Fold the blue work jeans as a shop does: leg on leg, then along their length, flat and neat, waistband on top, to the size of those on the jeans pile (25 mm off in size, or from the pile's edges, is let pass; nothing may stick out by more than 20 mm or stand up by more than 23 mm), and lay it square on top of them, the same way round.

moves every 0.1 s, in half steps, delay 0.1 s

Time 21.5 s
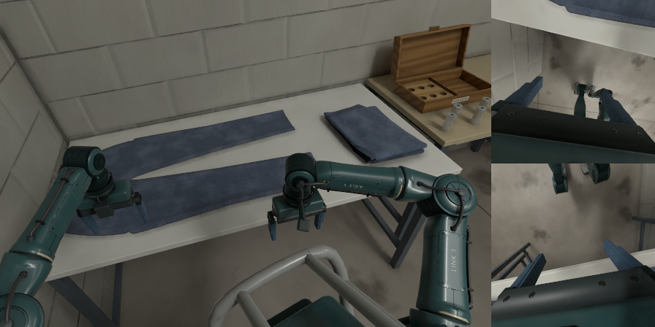C542 R521666365501600500403501477110e593623352 L410650364500600501597500523110e405611290

hold
R509494505 L498496499
R526486512503502500500 L497490500503500500500
R541480519504504501500 L497484500504500501500
R550476524506504502500 L496482499506500502500
R556472527507504501500 L493480499506500502500
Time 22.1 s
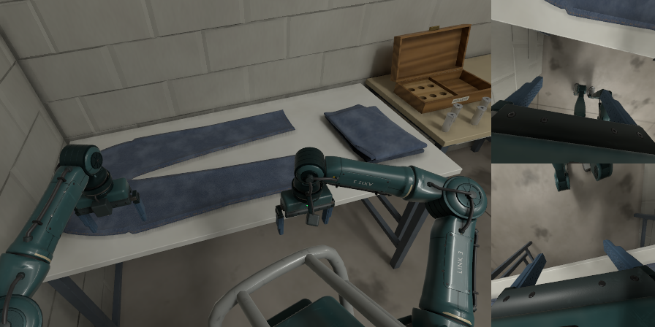C542 R527663368500600502402501479110e598624351 L409648364500600503597500523110e405611290

R562470529507504501500 L493478499506500502500
R565468532507504501500e542498475 L493476499507500501500
R568466534507504501500 L493474499507500501500
R571462534508504499500 L491472498509500502500
R577462537508506499500e540490466 L492472501507500504500
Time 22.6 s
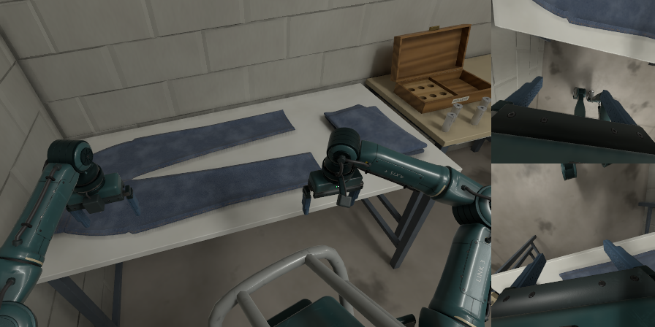C542 R544654376499600509402501482110e609624345 L407641363498600509597500523110e405610287

R578462538508506499500e538488464 L492472501507500504500
R578460538509506502500e534494469 L493470499507500501500
R578460538509506502500e529494469 L490470499509500502500
R580460539510506501500e525494471 L490472499509500502500
R580460539510506501500e520498480 L492472501509500502500
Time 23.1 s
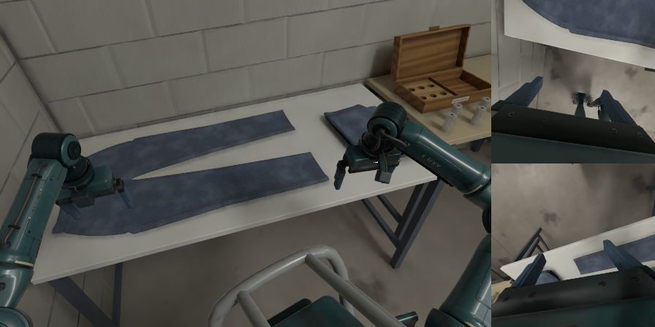C542 R566644386498599516401500488110e619623336 L405634363496598517597500523110e405608285

R578460538508506499500e515500486 L492470501509500502500
R575462538508506499500e510500488 L493472499509500502500
R572464536510506501500 L491474498507500501500
R571464534510504501500 L493474499506500502500
R566466533507504501500 L493474499506500502500
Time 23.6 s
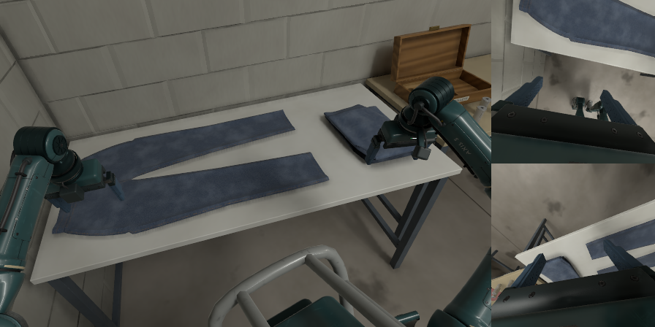C542 R586633396499597524400500493110e623623332 L402626363495597524597500523110e405606283

R561468531506504500500 L494476500506500502500
R555472528506504500500 L493480499507498501500
R550474524507504501500 L494482500
R544478522507504501500 L496484499504500501500e507492495
R530484515 L497490500e505492494
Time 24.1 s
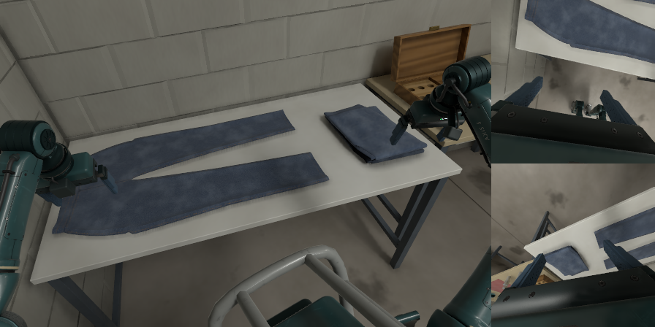C542 R602625403498596530400499496110e622621332 L401620363493595529597500524110e406605282

hold
hold
L500500500
hold
B502501500
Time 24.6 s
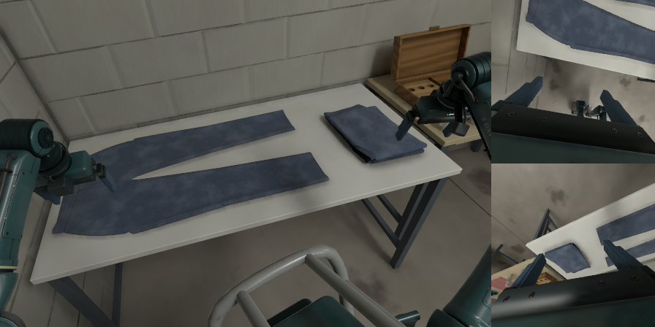C542 R604624404499595531400500497110e621620332 L400619363493595530597500523110e407604281

B509503500
B517506500
R499502504 L499504504500500500500 B526509500
B535513500
B542515500
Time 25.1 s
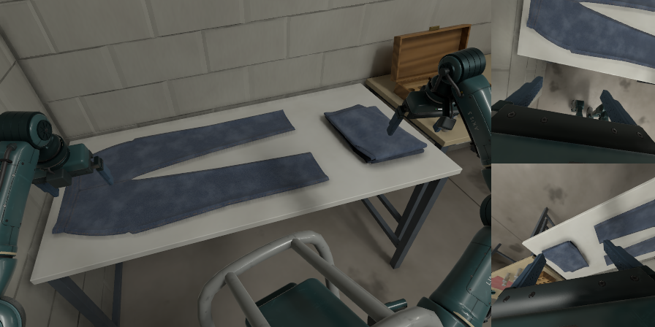C542 R600624411499595531400500497110e617620338 L396619370493595530597500523110e403604287

B548518501
B554519501
B559521500
B562522500
L499500502 B564523500
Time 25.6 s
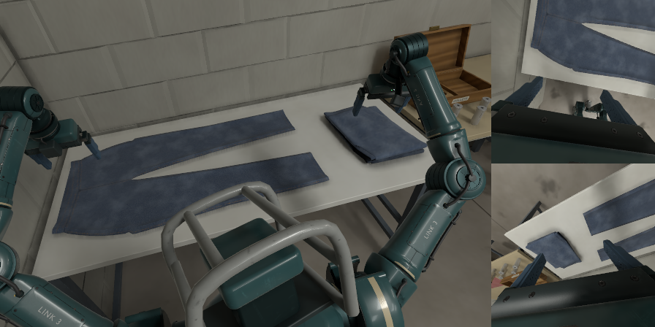C542 R583624437499595531400500497110e602620362 L379619395493595530597500524110e387604311

B566524500
B565524500
B564524501
B562522501
B559521500
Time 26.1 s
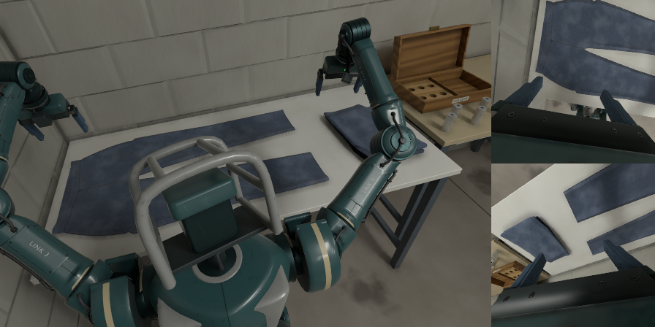C542 R562624468499595531400500497110e581620393 L358619426493595530597500524110e367604342

B554519500
B549518500
B542515501
B535513500
B527510500
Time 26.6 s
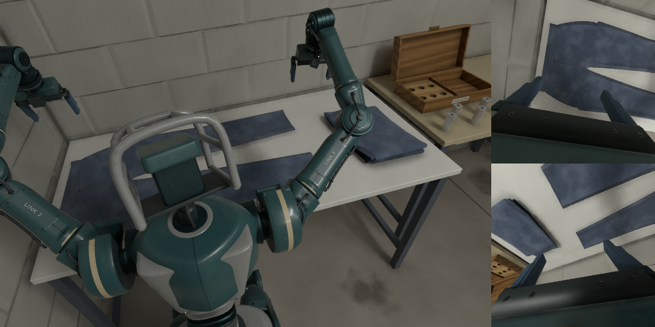C542 R546624492499595531400500496110e564620418 L342619450493595530597500524110e350604367

B518507500
B509503500
hold
hold
hold
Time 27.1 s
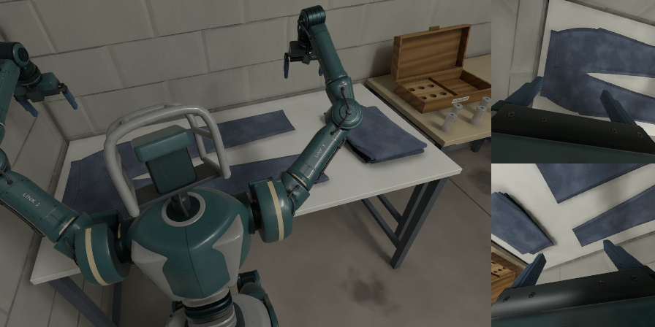C542 R542624498499595531400500497110e559620426 L338619456493595530597500524110e345604374

hold
hold
hold
R499510507500504503460 L494510500498494499500
R498522514500510506460 L489522501498486499500
R497530519501514508460 L485530503498482496500
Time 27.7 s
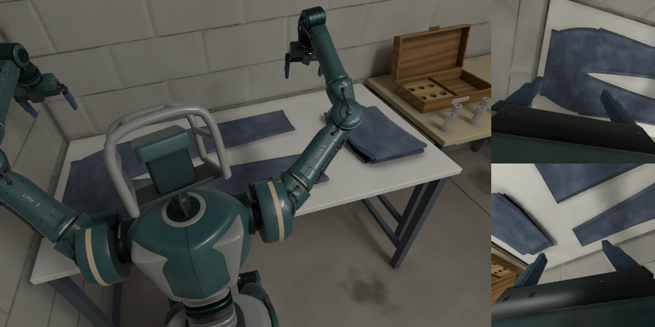C542 R542626499498595531400498499101e559620426 L338620456492595529596500527110e345604374

R496530520502516510460 L485530503498482496500e483520504
R496534523502516510460 L483534501498480496500
R496536526502516510460 L482538503498478496500
R495540527502518513460 L482540503497476495500
R497542529502520513460 L479542503497474495500
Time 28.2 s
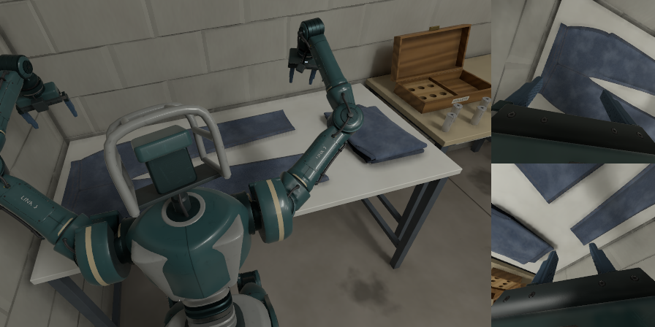C542 R541635505495594533401490514056e561625427 L333630456491596526589497545110e341608375

R495544530502522513460 L477544502497472495500
R495544530502522513460 L477544502497472495500
R497546531504522514467 L476546503497472495500
R497550534503524515500 L475550505497470495500e485524508
R496550536503524515500 L475550502497470495500
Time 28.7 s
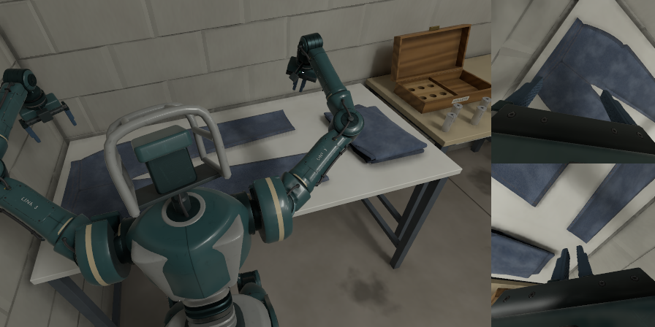C542 R540647513490592537408477533011e563631428 L327642457490597520574494567110e338613376

R496550536503524515500 L475550502497468495500
R494550534503524515500 L475552502497468495500
R496552536504524514500 L475552505497468495500e488530514
R496552536504524514500 L475552505497468495500
R496552536503526515500 L475552502495468493500
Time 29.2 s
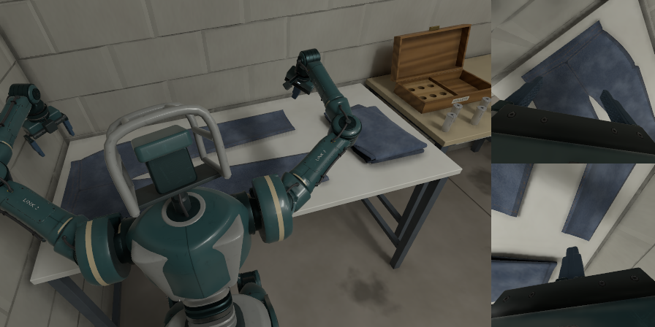C542 R539661523487590542422464552000e563636431 L320656458490599514551493586110e335619378

R496550536503526515500 L475552502495468493500
R496550536503524515500e495512509 L476552503497470495500
R496550536503524515500 L478550505497470495500e491530513
R497548534504524514500 L476548503497470495500
R497548534504522514500 L476550503497470495500
